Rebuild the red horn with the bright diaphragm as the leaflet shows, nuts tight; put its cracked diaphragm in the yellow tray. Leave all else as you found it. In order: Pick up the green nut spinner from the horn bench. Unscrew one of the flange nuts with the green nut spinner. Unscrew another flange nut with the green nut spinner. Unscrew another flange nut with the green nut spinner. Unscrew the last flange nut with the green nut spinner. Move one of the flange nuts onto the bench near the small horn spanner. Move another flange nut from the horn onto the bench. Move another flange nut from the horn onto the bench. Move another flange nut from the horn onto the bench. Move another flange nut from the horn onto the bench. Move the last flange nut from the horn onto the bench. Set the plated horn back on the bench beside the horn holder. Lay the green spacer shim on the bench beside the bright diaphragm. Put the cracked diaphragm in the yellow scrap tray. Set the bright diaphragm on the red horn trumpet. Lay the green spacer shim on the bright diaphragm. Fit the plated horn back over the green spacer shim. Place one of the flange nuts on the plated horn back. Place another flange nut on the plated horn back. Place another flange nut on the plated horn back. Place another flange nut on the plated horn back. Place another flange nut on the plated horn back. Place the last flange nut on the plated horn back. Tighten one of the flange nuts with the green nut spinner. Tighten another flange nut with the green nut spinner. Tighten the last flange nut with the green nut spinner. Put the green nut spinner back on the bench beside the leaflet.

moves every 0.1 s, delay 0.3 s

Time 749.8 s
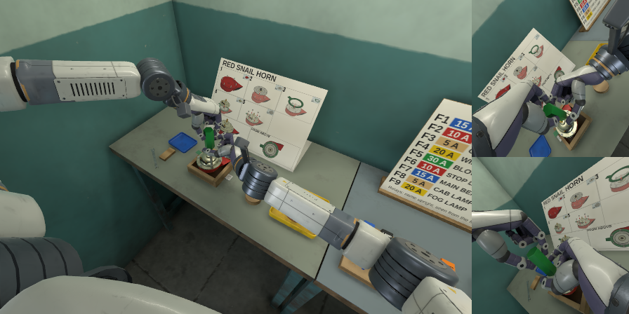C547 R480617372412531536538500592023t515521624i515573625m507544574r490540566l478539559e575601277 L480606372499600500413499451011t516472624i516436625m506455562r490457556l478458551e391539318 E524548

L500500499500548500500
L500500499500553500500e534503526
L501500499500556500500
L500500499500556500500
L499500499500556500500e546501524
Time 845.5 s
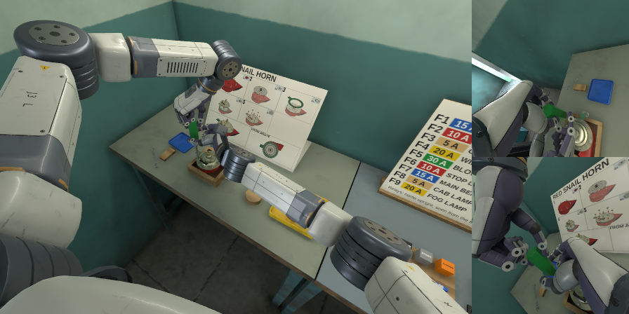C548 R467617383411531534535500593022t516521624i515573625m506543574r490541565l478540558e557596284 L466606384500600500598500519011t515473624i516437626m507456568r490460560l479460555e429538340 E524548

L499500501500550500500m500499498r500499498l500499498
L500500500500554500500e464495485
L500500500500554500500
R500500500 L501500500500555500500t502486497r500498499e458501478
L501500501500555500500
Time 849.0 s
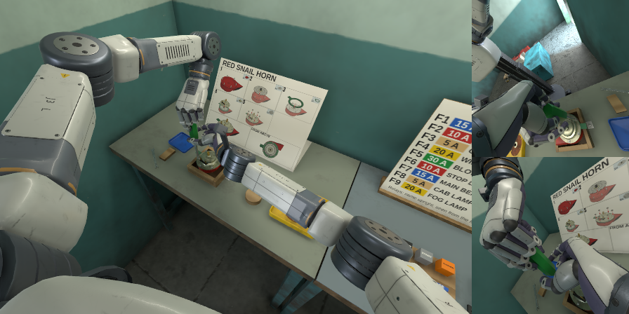C548 R467617383411531534535500593022t516521624i515573625m507543574r490540566l479539559e557595284 L466606383501600499536500593011t516472624i516437626m507455563r490457556l478458551e434543342 E524548

Rt500505500i500495500 Lt500504500i500497500
Rt500505500i500495500 Lt500506500i500492500m500500501r500501501l500500501
Rt500505500i500494500 Lt500508500i500489499m500501505r500502504l501502503
Rt500502499i500497499 Lt500504500i500493500m500500506l500501503
Rt501507498i501492498m500500499r500500499l500500499 Li500498500m500500506r500501507l501502505
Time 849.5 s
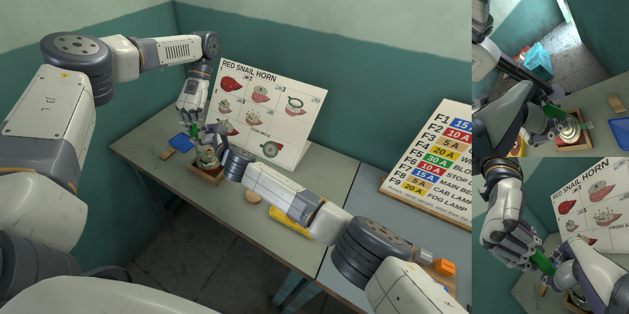C547 R467617383411531534535500593014t515527625i515567626m507543574r490540566l479539559e557595285 L466606383500600500535500593015t516475624i515435626m507455563r490457556l478458551e434543342 E524548

Rt501512496i502488496m500500497r500500497l500500497 Lm499500506r500501505l500501503
Rt501513496i502487496l501500497 Lr500500504l500500502
Rt501514496i502487496m500500497r500500497 Lm500500503r500500502l500500502
Rm500500497r500500497l501501498 Lr500500502
Rm500500497l501501498 L500500500500497500500m500500501
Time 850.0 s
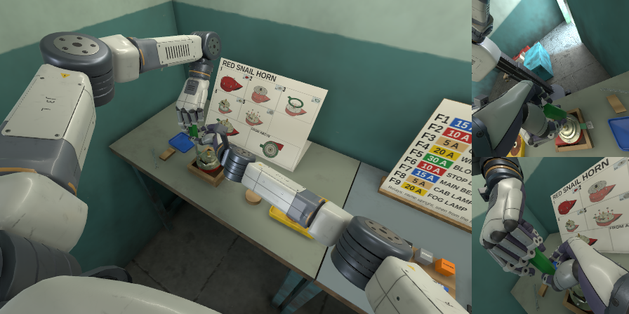C548 R467617383411531534535500593011t515528624i515565625m507544573r490540565l479539558e557595284 L466606383500600500535500593025t515481624i515426626m507456571r490459563l478461556e434543342 E524548

Rm500500497r500500497l500500498 L500500500500488500500l501500501
Rm500500497r500500497l500500498 L500500500500477500500
L500500500500462500500l500500501e486503497
R499500500m500500497r500501498l500501498 L500500500500451500500
L500500501500446500500
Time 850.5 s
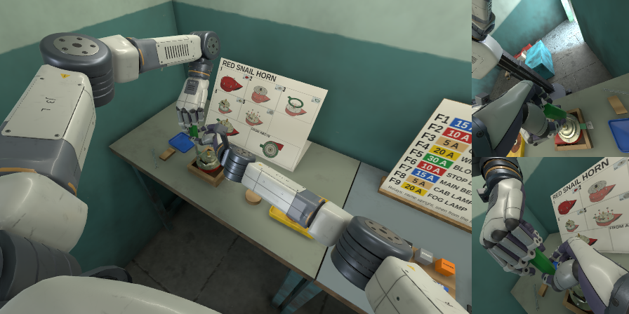C548 R467617383411531534535500593010t515529624i515564625m507544568r490540561l479540554e557595285 L466606383500600500529500596024t515481624i515426626m506456574r490460565l478461558e433543342 E524548

R499500500 L500500500500445500500e458501486
R499500501m500501498r500501498l500501499 L500500500500445500500
L500500500501444499500
L500500500501445499500e450497472
Rr499502499 L500499500501445499500
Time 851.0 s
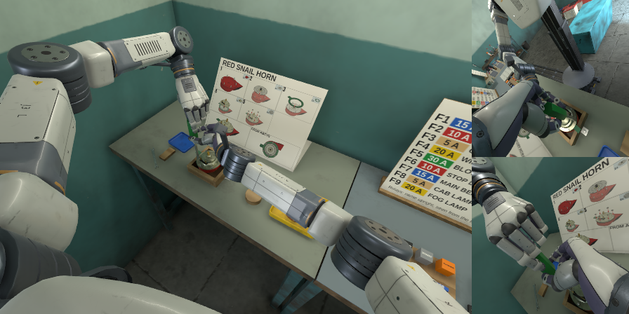C548 R467617383411531534535500594010t515529624i515564625m507544565r490540558l479541552e557595284 L466606384499600500450500586024t515481624i515426626m506456574r490460566l478461559e420545338 E524548

L501499500501445499500
L500500500501447499500e465497471
L500500500501453499500
L501500499500459500500
L501500499500461500500
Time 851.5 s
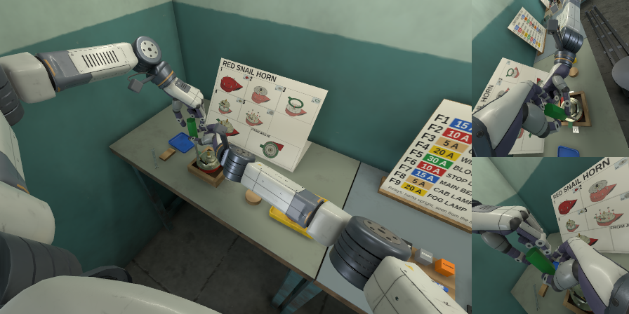C548 R467617383411531534535500594011t515529624i515564625m507545563r490543556l478542551e557595285 L466607384499600500400499506024t515481624i515426626m506456574r490460566l478461559e397544324 E524548

L501500500500463500500
L500500500500463500500
L500500500500462500500e498507499
L500499501501458500500
L499500501501456500500
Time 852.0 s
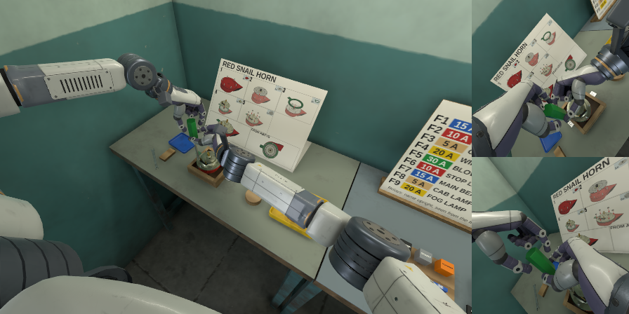C548 R467617383411531534535500594011t515529624i515564625m507545563r490543556l478542551e556596284 L466607384499600500423499436024t515481624i515426626m506456574r490460566l478461559e388542315 E524548

L500499502501452500500
L500500501500448500500e529492526
L501500501500445500500
L500500501500444501500
L500500500500445501500e544493529
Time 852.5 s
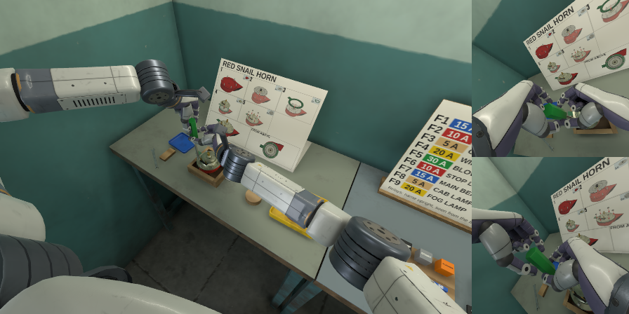C547 R467617383411531534535500593011t515529624i515564625m507545563r490543556l478542551e557596284 L466607384500600500487500401024t515481624i515426626m506456574r490460566l478461559e391544319 E524548

L500500500500444501500
L500499500500444501500
L500500499499445501500e541501519
L500501499498445500500e541490515
L500500499499447500500e538485511
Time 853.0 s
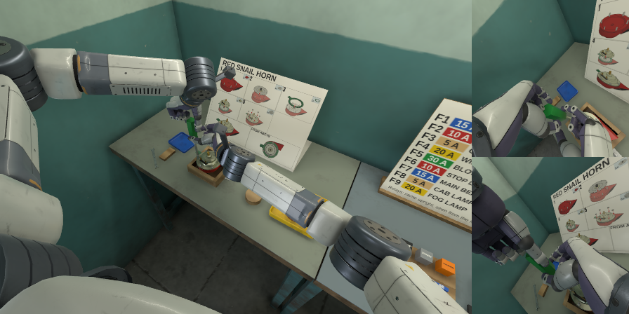C548 R467617383411531534535500593011t515529624i515564625m507545563r490543556l478542551e557595285 L466606384501600501574500433024t515481624i515426626m506456574r490460566l478461559e410540333 E524548

L500499500500462500500
L500499500500483501500
hold
hold
hold
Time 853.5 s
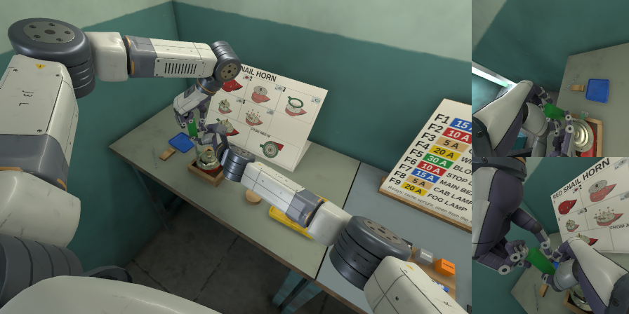C548 R467617383411531534535500593011t515529624i515564625m507545563r490543556l478542551e556595284 L466606384500600500599500516024t515481624i515426626m506456574r490460566l478461559e428537340 E524548

Rt501508498i501492498 Lt500495500i500506500
Rt500501500i500499500
Rt500498500i500502500 Li500506500
Rt500496500i500504500 Lt500496500i500507499
Rt500493500i500507500m500500502r500499501l500499501 Li500506500
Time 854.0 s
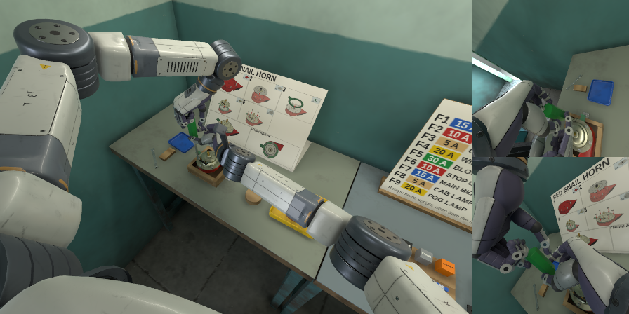C548 R467617383411531534535500593011t515528624i515565625m507545563r490543556l478542551e557595285 L466606384499600500598501520021t516478624i516429626m506456574r490460566l478461559e429538340 E524548

Rm500499506r500499502l501498503 Lt500496500i500506500
Rr500498506l501498505 Lt500499500i500501500
Rm499500506r500499504 Lt500494499i501505498m500500499l501500499
Rm499500506 Lt500489497i501510496m500500497r500500497l501500497
Rr500498503l500500502 Lt500487497i501512496
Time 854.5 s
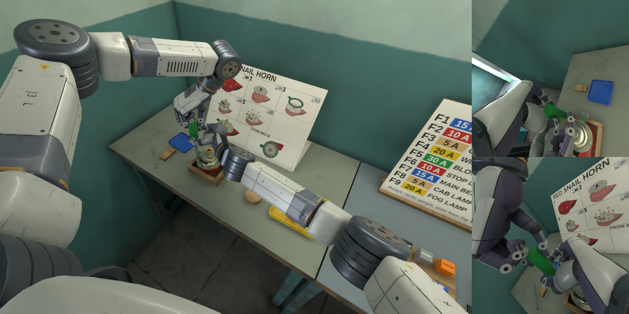C548 R467617383411531534535500593022t515521624i515572626m507544567r490542558l478540553e557595285 L466606384499600500598501520013t516474625i515436626m506456574r490460566l478461559e429538340 E524548

Rm500500502 Lt501488497m500500497r500500497
Rm500500501r500499503l500500502 Lt501487497i502512497m500500497r500500497l500500498
Lm500500497l500500498
Rl500500502 Lm500500497r500500497l500499498
Rr500501501 L500500500500504499500m500500497r499500497l501499498
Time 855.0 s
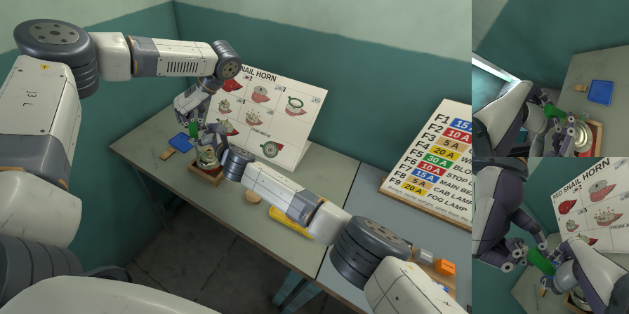C548 R467617383411531534535500593023t515520624i515573626m506544573r490539564l478539557e557595285 L466606384499600500598501520012t515473624i515437625m506456571r491460562l479461556e429538340 E524548

Rr500501501l501500501 L500500500500513499500
Rr500501501 L500500500500525500500m500500497r500499498l500499498e489493496
L500500501500539500500
L500500501500550500500m500500497r500499498l500499498
L500500500500554500500e463493484
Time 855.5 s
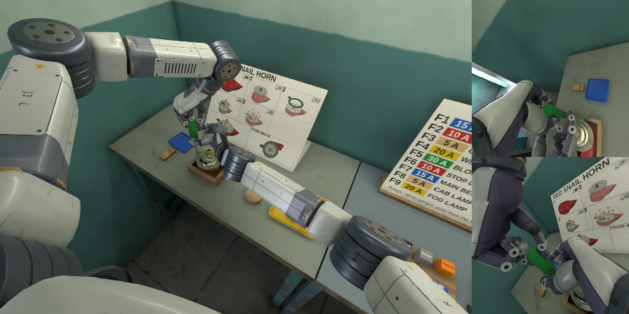C548 R467617383411531534535500594023t515520624i515573626m506543574r490540565l479539559e557595284 L466606384500600500600500507011t515473624i516437625m506456566r490460558l479459553e428537339 E524548

L500500500500555500500
L500500500500554500500m500499499r499498499e458499478
L500500500500554500500
L501500500500555499500
L500501500500554499500
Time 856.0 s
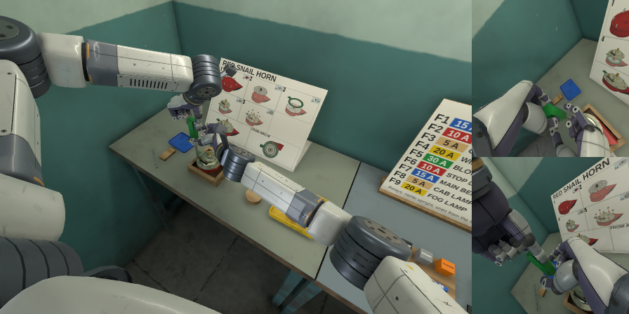C547 R467617383411531534535500594023t515520624i515573626m506543574r490540566l479539560e557595285 L466606384500600500568500427011t515473624i516437625m506456563r490459556l478458551e413534333 E524548

L500500500500552500500
R500500500 L500500500500550500500
L500501500500545499500
L499501501499540499500
L499501501499538499500
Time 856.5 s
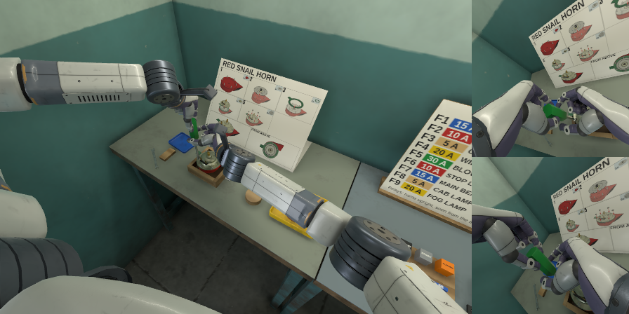C547 R467617383411531534535500594023t515520624i515573626m506543574r490540566l479539560e557595285 L466607384499600500480500402012t515473624i515437625m506455562r490457556l478458551e393539320 E524548

L500501501500537499500
L500500501500537500500
L500500500500538500500
L500501499500540500500e513499513
L500500499500542499500
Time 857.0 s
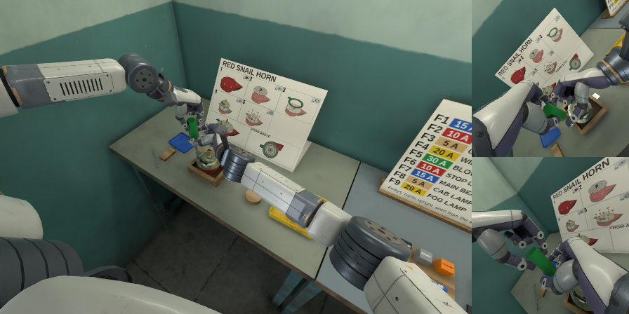C547 R467617383411531534536500593023t515520624i515573626m506543574r490540566l479539560e557595285 L466607384500600500421500438012t515473624i515437625m506455562r490457556l478458551e388542315 E524548

L500500500500546500500
L501501500500551500500
L501500500500555500500e541503530
L500500500500555500500
L500500500500556500500e550502528
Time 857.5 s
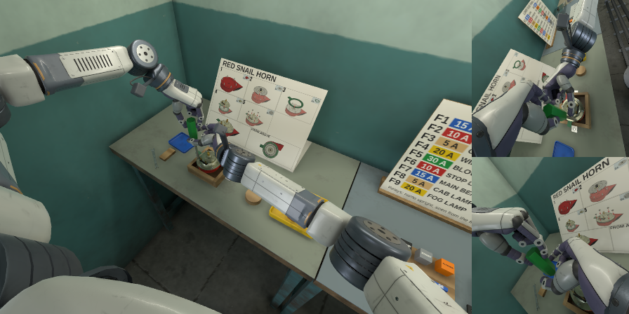C547 R467617383411531534536500593023t515520624i515573626m506543574r490540566l479539560e557595285 L466606384500600500400500509012t515473624i515437625m506455562r490457556l478458551e395543323 E524548

L499500499500556501500
L499500500500556501500e550498520
L499500500500555502500
L499500500501555502500
L499500500501556501500e528492507
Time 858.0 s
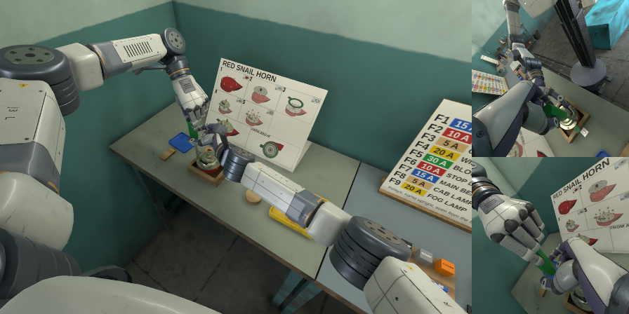C548 R467617383411531534536500593023t515520624i515573626m506543574r490540566l479539560e557595284 L466606383501600500452501588012t516473624i515437625m506455562r490457556l478458551e417545337 E524548

L499500501500543501500
L499500501500521502500
hold
hold
hold
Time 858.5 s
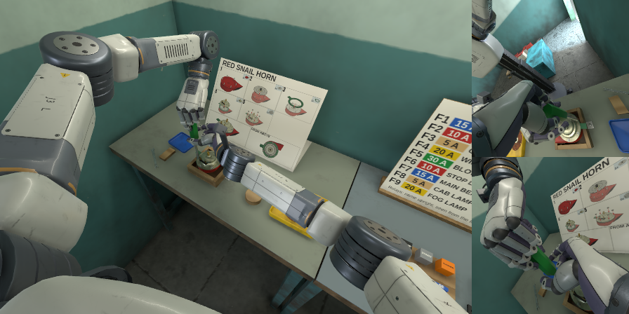C547 R467617383411531534535500593023t515520624i515573626m506543574r490540566l479539560e557595285 L466606383501600499534500594012t516473624i515437625m506455562r490457556l478458551e434542342 E524548

Rt500505500i500494500 Lt501491498i501509497
Lt500497499i500503499
Ri500494500 Lt500501500i500499500
Rt500504500i500494500 Lt500503500i500497500
Rt500504500i500494500 Lt500505500i500494500m500500501
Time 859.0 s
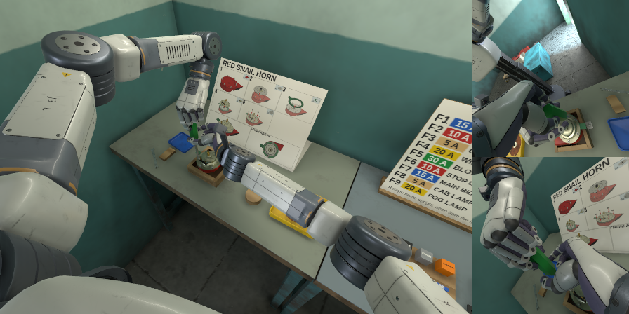C548 R467617383411531534535500593019t515523624i515571626m506543574r490540566l479539560e557595285 L466606384500600500536500593012t516473624i515437625m506455562r490457556l478458551e434542342 E524548

Rt500504500i500498499 Lt500508500i500490500m500500502r500501502l500501501
Rt500501500i500496499 Lt500505500m500501506r500502506l501502505
Rt501505499i501492498m500500499r500500499l500500499 Lt500502500i500496500r500501505l500502504
Rt501510497i502487497m500500497r500500497l500500497 Lm500500506r501503504l501502504
Rt501513496i502486496 Li500501500m500500506r500502504l501502503
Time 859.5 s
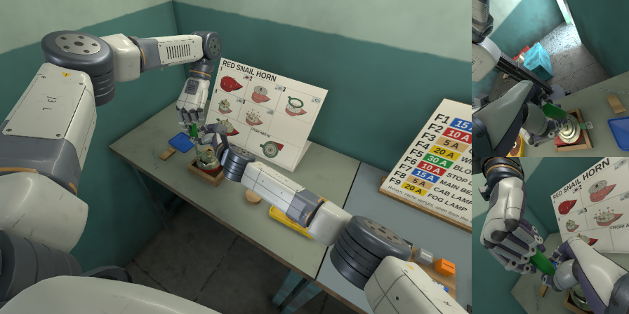C548 R467617383411531534535500593012t515527625i515566626m506544574r490540566l479539560e557595285 L466606384500600500536500593023t515480624i515428626m506455564r490458557l478459552e434542342 E524548

Rt501513496m500500497r500500497l501500497
Rt502514496m500500497r500500497l501501498 Lm500501503r500500502l500500502
Rm500500497l501501498 L500500500500498500500r500499501
Rm500500497r500500497l500500498 L500500500500489500500r500499501
L500500500500478500500r500499501l500499501
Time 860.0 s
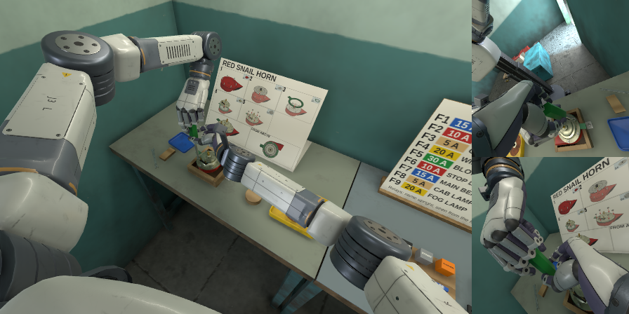C548 R467617383411531534535500593011t515527624i515563625m506544570r490540562l479539556e557595285 L466606384500600500536500593024t515481624i515426626m506456573r490461564l479462558e434542342 E524548

Rt501513497m500500497r500501497l500500498 L500500500501463500500r500500501
L500500500501451500500r500500501e474505494
Rm500500497r500501498l500501498 L499500500500446499500
L499500500500446499500e459498486
L500500500500445499500
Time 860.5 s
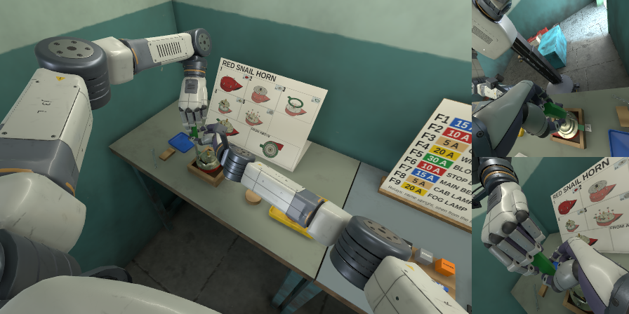C548 R467617383411531534535500593011t515527624i515563625m506544566r490540558l479540553e557595284 L466606384499600500497500600024t515480624i515426626m506457574r490460566l478461559e431544341 E524548

Rm500501499r499501499l500501499 L501499500500445499500
L500499500500445499500e450498472
L500499501501445500500
Rr500502499 L500500500501445500500
L501500500501447499500e464496470
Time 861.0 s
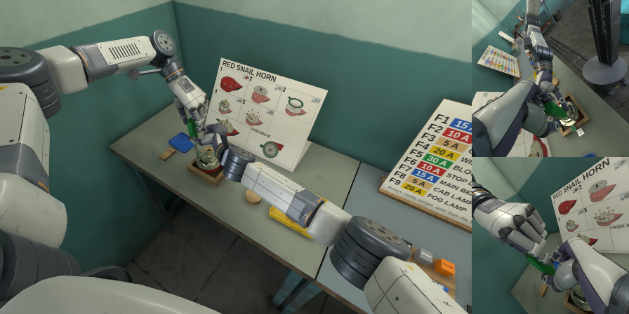C548 R467617383411531534535500594011t515527624i515563625m506544563r490541556l478541551e557595284 L466607384500600500416500554024t515480624i515426626m506457574r490460566l478461559e411545333 E524548

L501499500501452499500
L501500499501458499500
L500500499501461500500
L500500500500463500500
L501500500500463500500
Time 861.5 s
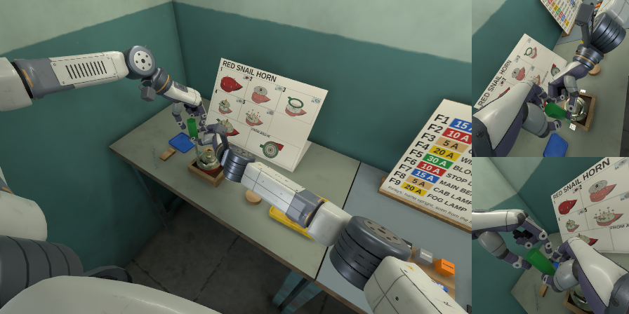C547 R467617383411531534535500594011t515527624i515563625m506545563r490543556l478542551e557595285 L466606384499600500406499466024t515480624i515426626m506457574r490460566l478461559e392543319 E524548

L500501500500462500500e498507499
L500499501501459500500
L499500502500457500500
L500499502501453500500
L500500501500448500500
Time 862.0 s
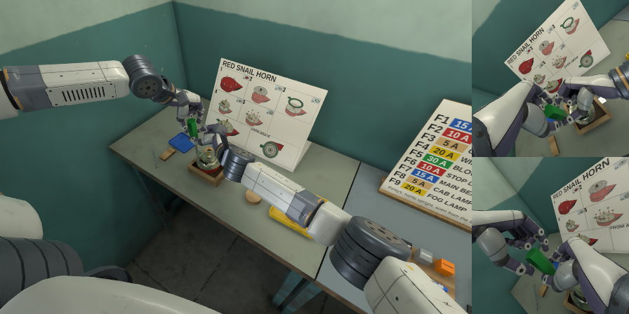C547 R467617383411531534535500593011t515527624i515563625m506545563r490543556l478542551e557595285 L466607384500600500447499415024t515480624i515426626m506457574r490460566l478461559e387542315 E524548

L500500501500445500500e535490529
L500500500500444500500
L500499501500444501500
L500500500500445501500
L500500500499445501500e543499523
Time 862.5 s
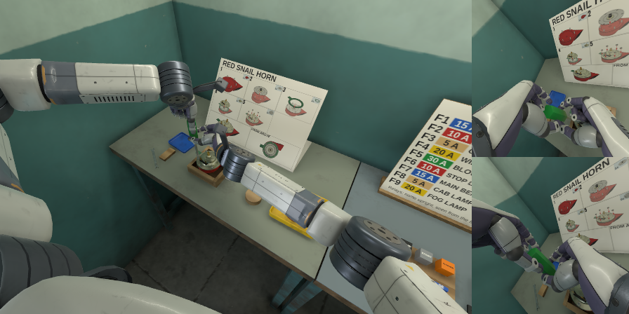C547 R467617383411531534535500593011t515527624i515563625m506545563r490543556l478542551e557595285 L466606384501600500532500405024t515480624i515426626m506457574r490460566l478461559e397541324 E524548

L499500499499444501500
L500500499499444501500e542494516
L500501499499446500500e539487512
L501499500500460500500e528487507
L500499500500482500500
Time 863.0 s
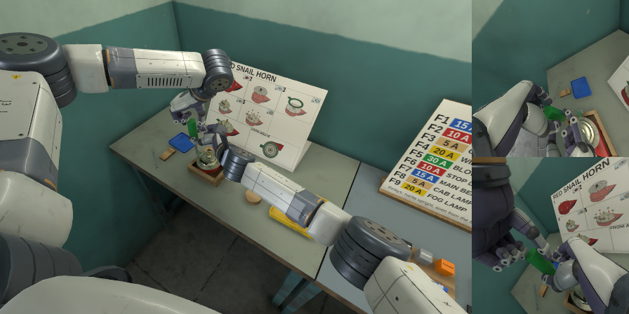C548 R467617383411531534535500593011t515527624i515563625m506545563r490543556l478542551e557595284 L466606384500600501597500474024t515480624i515426626m506457574r490460566l478461559e418541337 E524548

Rt502514497
hold
L500500500
Rt501509498i501492498 Lt500495500i500505500
Rt500502500i500498500
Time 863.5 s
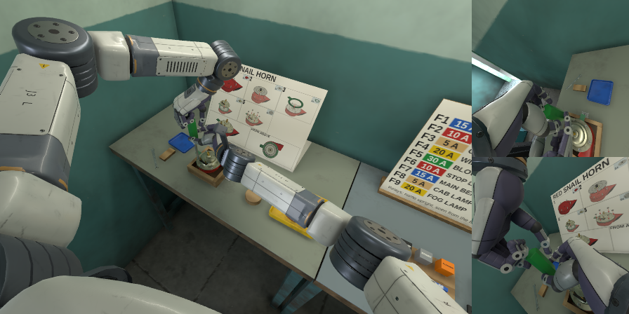C547 R467617383411531534535500593011t515527624i515563625m506545563r490543556l478542551e557595285 L466606384500600500598500519024t515480624i515426626m506457574r490460566l478461559e429537340 E524548

Rt500498500i500501500 Lt500495500i500506500
Rt500496500i500503500 Lt500496500i500506500
Rt500494499i500508499m500500501r500499501l500500501 Lt500496500i500506500
Rt500493500i500509500m500498504r500498504l500498504 Lt499496500i500506500
Rt500497500i500506500m500498507l500499503 Lt499500500i500502500
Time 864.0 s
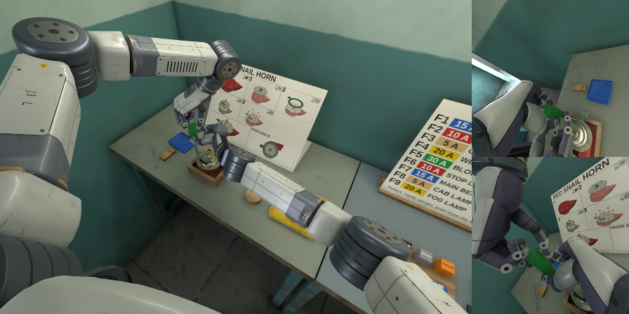C547 R467617383411531534535500594014t515526625i515565626m506545563r490543556l478542551e557595285 L466606384500600500598500519016t516475624i515432626m506457574r490460566l478461559e429537340 E524548

Ri500502500m500499507r500498506l501498505 Lt500495499i501506498r500500499
Rm500500506r500500504l501500503 Lt501490497i501510496m500500497r500500497l501500498
Rm500501504r500500504l500500503 Lt502486496i502513496
Rr500500502l500500502 Lm500500497r500500497l501500497
Rr500500502 Lt501487497m500500497r500500497
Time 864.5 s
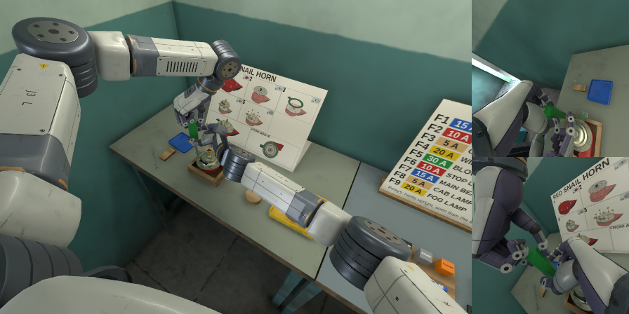C548 R467617383411531534535500593023t515520624i515573625m506543570r490541561l478540556e557595285 L466606384500600500598500519012t515474625i515436625m506457574r490460565l479461559e429537340 E524548

Rm500500501r500500502l501500501 Lm500500497r500500497l501500498
Rl501500501 Lm500500497r500500497l500500498
Rr500499501 L500500500500502500500
L500500501500511500500m500500497r500499497l500500498
L500500501500523500500
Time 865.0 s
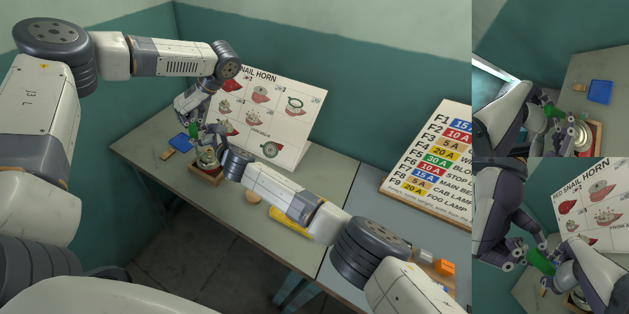C548 R467617383411531534535500593023t515520624i515573625m506543574r490541565l478540558e557595284 L466607384500600500598500519011t516472624i516436625m507457569r490460561l479461555e429537340 E524548

L501500501500539500500m500500497r500499498l500499498e482491493
L501500501500549500500
L501499500500554500500
L501500500500555500500m500499499r499499499l500499499e461495482
L501500500500555500500
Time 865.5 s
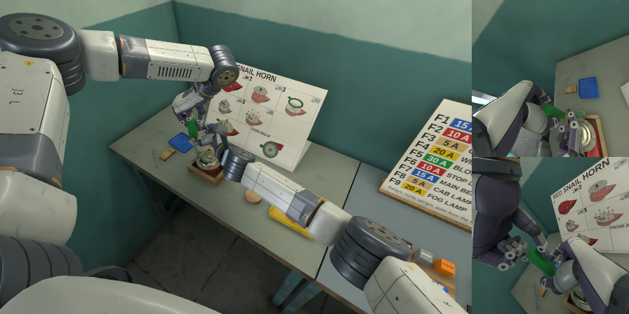C548 R467617383411531534535500594023t515520624i515573625m506543574r490540566l479540559e557595284 L466606385500600500598500479011t516472624i516436625m507456565r490459557l479460552e425535338 E524548

L501500500500555500500
L501500499500555500500m500499499r500498499l500499499
L501500499500554500500
L500500499500552499500
L500500499500549499500
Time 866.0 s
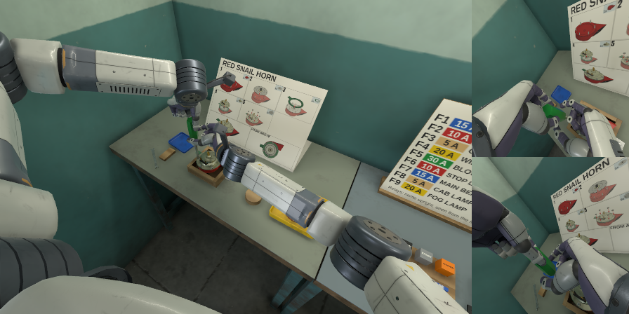C547 R467617383411531534535500594023t515520624i515573625m506543574r490540566l479540559e557595285 L467606385500600500537500407011t516472624i516436625m507455563r490458556l478459551e405534329 E524548

L500500499500545499500
L500500500499541499500
L499500500499538500500
L499500500500537500500
L499500499500537499500
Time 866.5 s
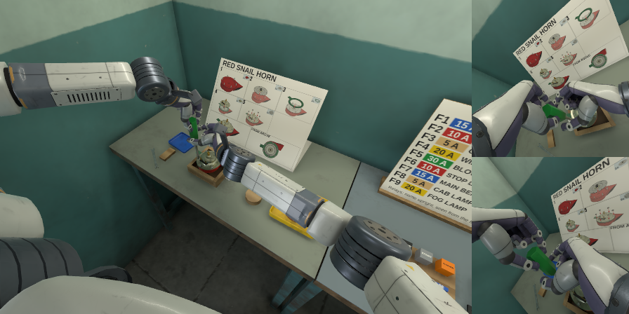C547 R467617383411531534535500594023t515520624i515573625m506543574r490540566l479540559e557595285 L467606384499600500452500412012t516472624i516436625m507455562r490457556l478458551e389540316 E524548

L499500499500537499500e507502508
L499500499500539500500
L500500499500541500500e517501517
L500500499500544500500
L499500500500549500500e530501525
